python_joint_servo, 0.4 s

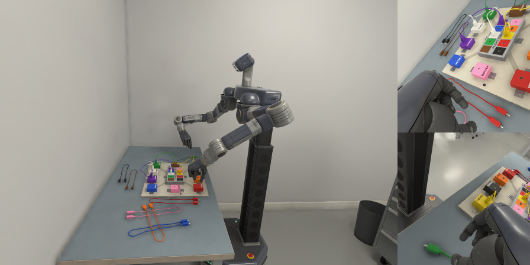R joints 68 58 -89 78 95 -101 -89, 349 -292 898, -25 -7 -96, -29 96 0, 11, tips 15 28 125, 15 66 126, 6 43 74, -10 40 66, -22 39 59. L joints 94 100 -123 101 141 -36 -63, 361 370 964, -8 -12 -99, -82 58 0, 11, tips 15 -28 125, 15 -65 125, 6 -44 74, -10 -40 66, -21 -39 59. Torso joints 652. Base. Camera 499 1340 1485, -13 -95 -27, -99 12 5
right.servo_j([1.192, 1.018, -1.559, 1.359, 1.657, -1.763, -1.551])
right.gripper.move(0.011)
right.move_thumb(0.015, 0.028, 0.125)
right.move_index(0.015, 0.066, 0.126)
right.move_middle(0.006, 0.043, 0.074)
right.move_ring(-0.010, 0.040, 0.066)
right.move_little(-0.022, 0.039, 0.059)
left.servo_j([1.636, 1.746, -2.139, 1.754, 2.458, -0.634, -1.104])
left.gripper.move(0.011)
left.move_thumb(0.015, -0.028, 0.125)
left.move_index(0.015, -0.065, 0.125)
left.move_middle(0.006, -0.044, 0.074)
left.move_ring(-0.010, -0.040, 0.066)
left.move_little(-0.021, -0.039, 0.059)
torso.move(0.652)
base.move(0.000, 0.000, 0.000)

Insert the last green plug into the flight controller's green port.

right.servo_j([1.176, 0.990, -1.605, 1.290, 1.627, -1.731, -1.627])
right.move_index(0.014, 0.066, 0.125)
right.move_middle(0.007, 0.044, 0.074)
left.servo_j([1.635, 1.744, -2.140, 1.754, 2.457, -0.633, -1.104])
left.move_thumb(0.015, -0.029, 0.125)
left.move_index(0.016, -0.065, 0.125)
left.move_middle(0.006, -0.044, 0.075)
left.move_ring(-0.010, -0.040, 0.065)
left.move_little(-0.022, -0.039, 0.059)
